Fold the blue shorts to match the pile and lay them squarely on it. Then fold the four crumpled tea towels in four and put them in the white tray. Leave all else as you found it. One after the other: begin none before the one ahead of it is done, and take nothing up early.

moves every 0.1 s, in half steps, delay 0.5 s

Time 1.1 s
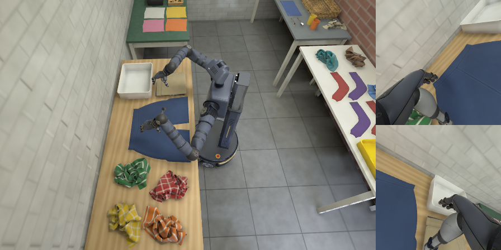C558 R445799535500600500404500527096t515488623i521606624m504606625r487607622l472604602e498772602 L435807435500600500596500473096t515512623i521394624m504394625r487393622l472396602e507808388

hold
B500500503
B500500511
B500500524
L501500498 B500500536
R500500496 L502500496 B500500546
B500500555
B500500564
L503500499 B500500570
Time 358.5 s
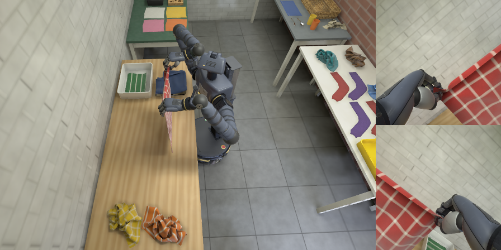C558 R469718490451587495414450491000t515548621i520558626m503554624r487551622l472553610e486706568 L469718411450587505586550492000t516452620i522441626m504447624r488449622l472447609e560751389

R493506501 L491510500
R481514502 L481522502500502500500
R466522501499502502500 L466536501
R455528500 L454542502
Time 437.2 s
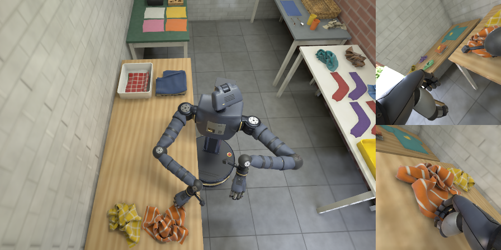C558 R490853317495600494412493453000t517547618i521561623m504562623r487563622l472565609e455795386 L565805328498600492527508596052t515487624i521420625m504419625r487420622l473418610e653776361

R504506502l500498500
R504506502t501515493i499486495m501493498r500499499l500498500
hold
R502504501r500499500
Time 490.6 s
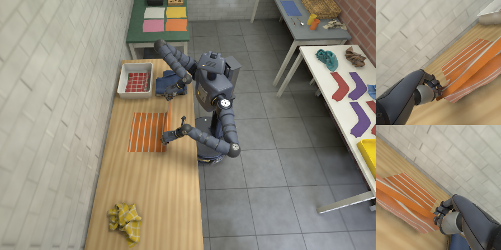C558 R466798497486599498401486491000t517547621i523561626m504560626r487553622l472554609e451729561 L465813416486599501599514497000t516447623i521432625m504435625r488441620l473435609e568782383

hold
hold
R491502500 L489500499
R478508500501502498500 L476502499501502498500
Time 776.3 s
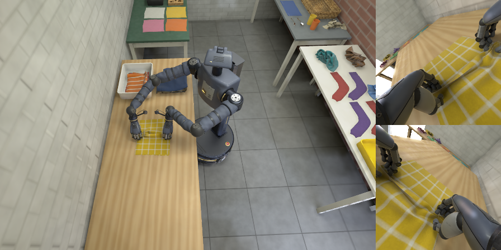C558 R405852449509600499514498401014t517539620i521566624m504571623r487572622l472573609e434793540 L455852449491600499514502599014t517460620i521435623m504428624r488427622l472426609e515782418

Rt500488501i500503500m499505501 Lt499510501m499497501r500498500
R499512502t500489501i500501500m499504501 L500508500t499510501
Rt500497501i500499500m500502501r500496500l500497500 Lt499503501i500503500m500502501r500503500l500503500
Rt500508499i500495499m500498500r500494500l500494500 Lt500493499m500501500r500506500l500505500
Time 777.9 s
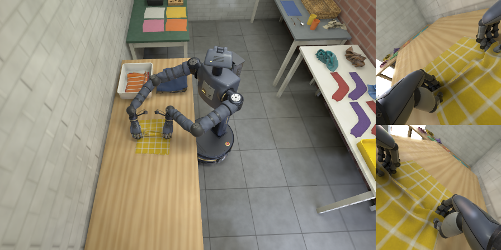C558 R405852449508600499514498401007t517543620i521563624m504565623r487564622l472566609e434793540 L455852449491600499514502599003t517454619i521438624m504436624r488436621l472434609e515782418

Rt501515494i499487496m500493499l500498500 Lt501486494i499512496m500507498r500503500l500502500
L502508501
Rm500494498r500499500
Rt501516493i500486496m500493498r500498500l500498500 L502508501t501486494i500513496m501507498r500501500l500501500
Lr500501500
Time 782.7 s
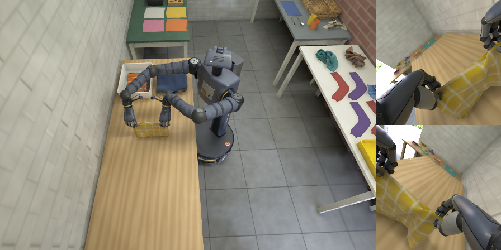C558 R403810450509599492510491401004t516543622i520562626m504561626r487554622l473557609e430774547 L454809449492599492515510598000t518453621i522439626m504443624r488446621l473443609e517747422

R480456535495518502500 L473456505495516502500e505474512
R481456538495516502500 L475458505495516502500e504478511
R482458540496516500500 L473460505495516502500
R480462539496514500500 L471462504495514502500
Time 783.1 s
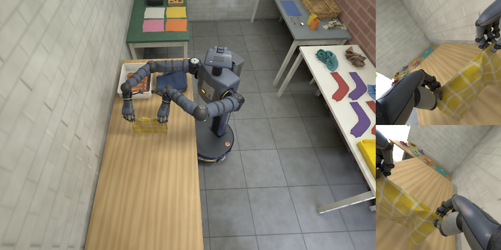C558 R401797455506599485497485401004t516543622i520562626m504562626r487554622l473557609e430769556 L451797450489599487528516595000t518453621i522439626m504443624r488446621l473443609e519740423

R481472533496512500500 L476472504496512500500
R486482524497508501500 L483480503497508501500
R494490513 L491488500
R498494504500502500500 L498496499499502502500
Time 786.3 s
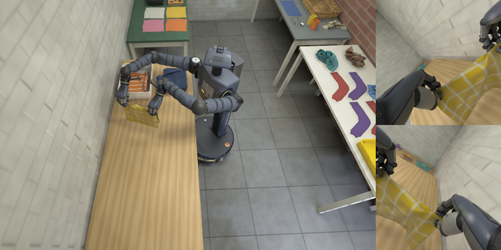C558 R390783478499598478472479406004t515543622i520562626m504562626r487554622l473557609e435764580 L436783459483597484550522584000t518453620i522439626m504443624r488446621l473443609e511734431

L501498503 B503500421
R504498502 B504500420
B504500422
B504500425
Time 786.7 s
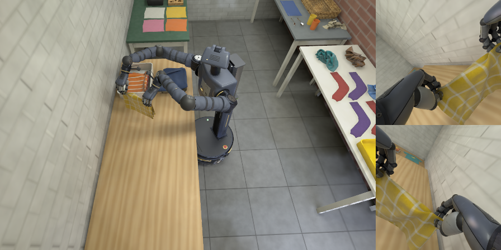C558 R383783516495598479453479414004t514543622i520562626m504562626r487554622l473557609e447764603 L423783486480597488567522571000t518453620i522439626m504443624r488446621l473443609e492734442

Ri500483494m500490496 B503500430
B503500436
Rl500499500 B503500444
Rm501489496 Lt500484492 B502500453
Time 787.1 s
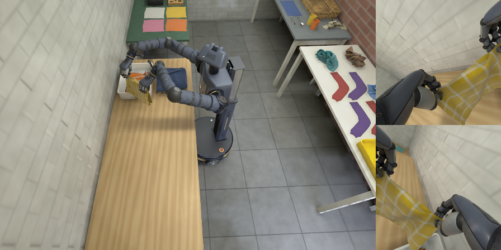C558 R385783557490598480434479428004t513543622i520562626m504562626r487555622l473557609e467764626 L417783519478597493582522553000t518453620i522439626m504443624r488446621l473443609e473734459

R497500496 L500500496 B501500464
R498498495 L500500496 B501500476
Rr500499500 Ll500501500 B501500487
R498500495 L498500495
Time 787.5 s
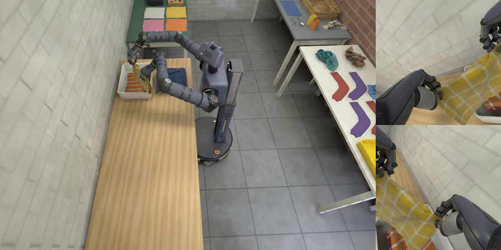C558 R392783587487597482423479441004t512543622i521561626m503563626r487555622l473557609e488764642 L417783543477597497590522539000t518453620i522439626m504443624r488446621l473443609e461734476

hold
hold
hold
R502498501
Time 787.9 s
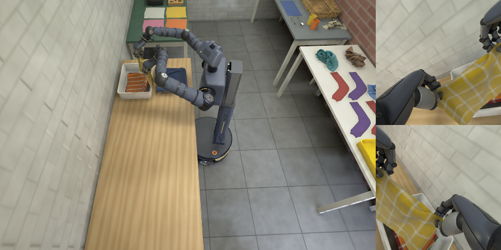C558 R398783602485597484417478448004t512543622i522561626m504563626r487555622l473556609e497764647 L420783557477597499593522530000t518453620i522438626m504443624r488446621l473443609e458734484

hold
hold
hold
Ri499483493
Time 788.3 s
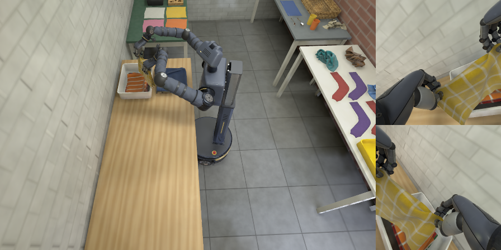C558 R398783602485598484417479449004t512543622i522561626m504563626r487554622l473556609e497764646 L419783557477597499593522529000t518453620i522438626m504443624r488446621l473444609e457734484

hold
hold
Ri498484494
hold
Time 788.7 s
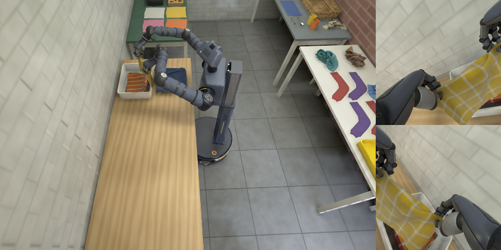C558 R398783602485598484417479448004t512543622i522561626m504563626r487554622l473556609e497764646 L419783556477597499593522529000t518453620i522438626m504443624r488446621l473444609e457734484

hold
hold
hold
hold
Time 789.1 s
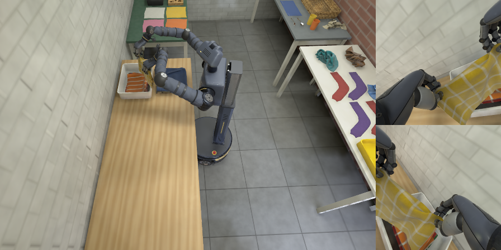C558 R398783602485598484417479449004t512543622i523560626m504563626r487554622l473556609e497764646 L419783556477597499593522529000t518453620i522438626m504443624r488446621l473444609e457734484

hold
hold
hold
hold
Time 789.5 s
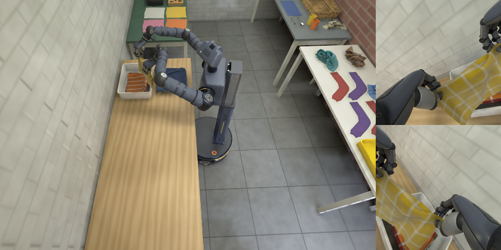C558 R398783602485598484417479449004t512543622i522560626m504563626r487554622l473556609e497764646 L419783556477597499593522529000t518453620i522438626m504443624r488446621l473444609e457734484

hold
hold
hold
hold
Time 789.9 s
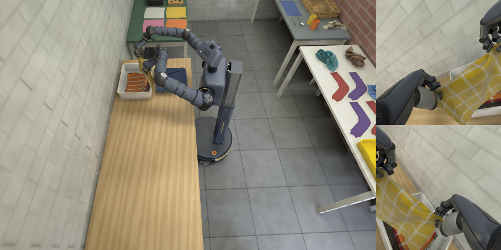C558 R398783602485598484417479449004t512543622i522560626m504563626r487554622l473556609e497764646 L419783556477597499593522529000t518453620i522438626m504443624r488446621l473444609e457734484

hold
hold
hold
hold
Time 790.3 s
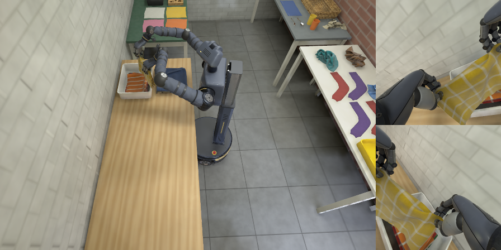C558 R398783602485598484417479449004t512543622i522560626m504563626r487554622l473556609e497764646 L419783556477597499593522529000t518453620i522438626m504443624r488446621l473444609e457734484

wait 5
R496500504499502502500 L489500504499502502500
R488500510499506502500 L479500507499506502500
R479500519498510504500 L465500512498508504500
R474500521499512506500 L454500513499510506500
R471502522498512508500 L451502514499510506500
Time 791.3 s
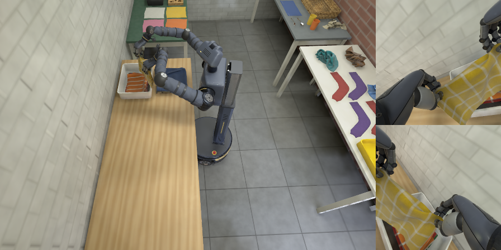C558 R398783602485598484417479449004t512543622i522560626m504563626r487554622l473556609e497764646 L419783556477597499593522529000t518453620i522438626m504443624r488446621l473444609e457734484

R470502521498512508500 L449502513499512506500
R470500521499512506500 L449502513498512508500
R469500518499512506500 L449502513498512508500e497508505
R468502515498514508500 L450502511499512506500e497508505
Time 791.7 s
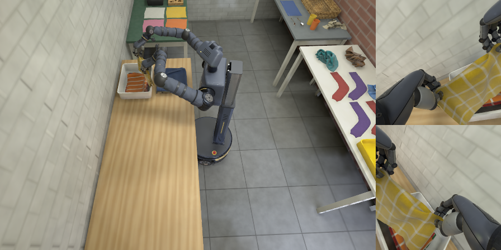C558 R395783605482597484415476453004t512543622i522560626m504563626r487554622l473556609e496764646 L414783558475597499594524525000t518452620i522438626m504443624r488446621l473444609e457736485

R469504513498514508500 L449500508499512506500e496512504
R470504512496514507500 L449502508498512508500e494516504
R466504510498512508500 L448504505498510508500e494516504
R467504508498512508500 L449506504498510508500e494516504
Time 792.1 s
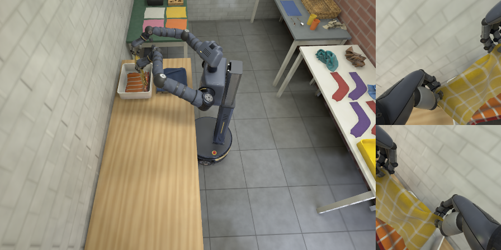C558 R388783609476596484412472461004t512543622i522560626m504563627r487554622l473556609e494765645 L402783561470596500594529517000t518452620i522438626m504443624r488446621l473444609e456739486

R466506505500512509500 L449506504499510511500e496516504
R467508504499510511500 L449508504501508512500
R467512504498510513500 L450512502501508512500m500505498e487534503
R467514504499510511500 L452514503499508511500e486542502
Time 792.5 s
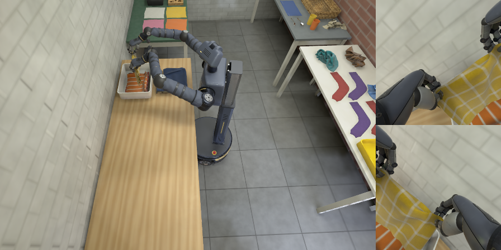C558 R381784612469594485411466470004t511543622i522560626m504563627r487554622l473556609e492766643 L391784563466594501594534508000t518452620i522438626m504443624r488446621l473444609e455742487

R465518503499510511500 L452518503499508511500e487546504
R463520502499510511500i498484494 L451520500499508511500t500484492m501505498e488546505
R466520501499508511500 L453520499501506512500e490544506
R473516500500508509500m500488495 L462516499500506509500e493536505
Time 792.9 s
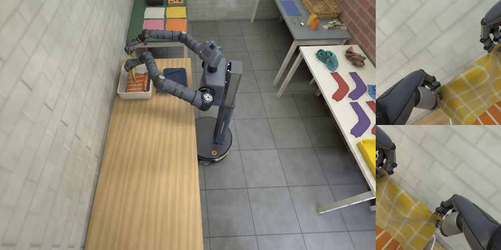C558 R372786613461591487412459478004t511543622i522560626m504563627r487554622l473556609e489768640 L378786564459591503591541501000t518452620i522438626m504443624r488446621l473444609e453747488

R480510499499506506500t507521491 L473510500499504506500e497530501
R491502500 L487504498500502504500e497516501
R498500499501502503500
Rl500499500
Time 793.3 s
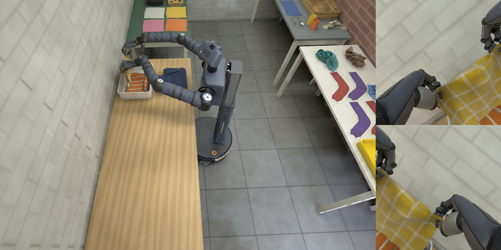C558 R365789614454588489413453484004t511543622i522560626m504563627r487554622l473556609e485770637 L369789564454588504588547496000t518452620i522438626m504443624r488446621l473444609e451757489

Rt508522490i498484494
Rr500499499 L500500500
hold
Ri499483493
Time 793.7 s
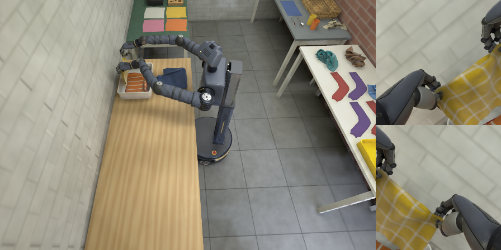C558 R362791614450586490415450487004t510543622i522560626m504563627r487554622l473556609e484771635 L364791564450587505586550494000t518452620i522438626m504443624r488446621l473444609e450760489

hold
hold
hold
hold
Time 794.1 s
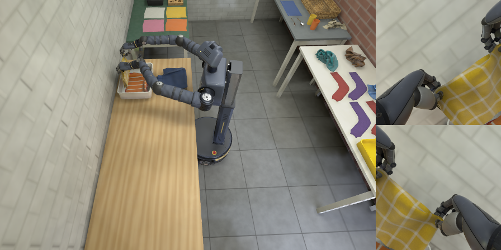C558 R362791614450586491415449487004t510543622i521560626m504563627r487554622l473555609e484771635 L364791564450586505586550494000t518452620i522438626m504443624r488446621l473444609e450760490

hold
hold
hold
hold
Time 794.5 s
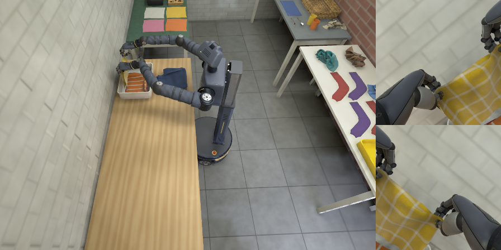C558 R362791614450586491415449487004t510543622i521560626m504563627r487554622l473555609e484771635 L364791564450586505586550494000t518452620i522438626m504443624r488446621l473444609e450760490

hold
hold
hold
hold
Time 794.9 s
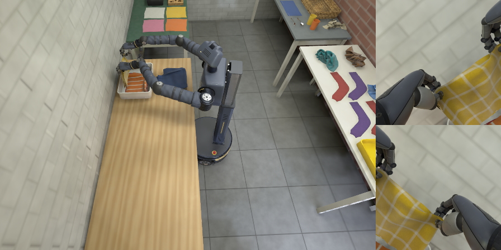C558 R362791614450586491415449487004t510543622i521560626m504563627r487554622l473555609e484771635 L364791564450586505586550494000t518452620i522438626m504443624r488446621l473444609e450760490

hold
hold
hold
hold
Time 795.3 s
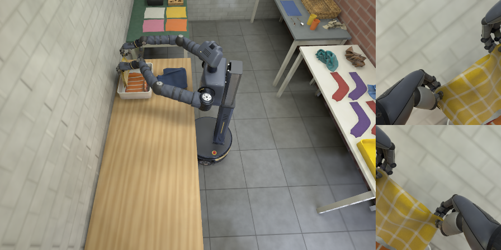C558 R362791614450586491415449487004t510543622i521560626m504563627r487554622l473555609e484771635 L364791564450586505586550494000t518452620i522438626m504443624r488446621l473444609e450760490

R496502500 L496502500
R488508501 L489506499501500503500e498516504
R482514500499500502500 L482512500e498528508
R478518500 L476518499501500503500e500536509
